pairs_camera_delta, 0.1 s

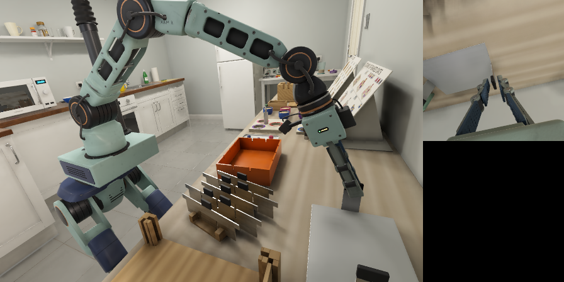R 306 92 445, 49 86 14, 44 -38 81, 24. Base. Camera 366, -13 -92 -37

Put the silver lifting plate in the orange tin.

rotation rx=+0.1 ry=-0.1 rz=+0.2 | base forward=+0 left=+0 turn_left=+0.0
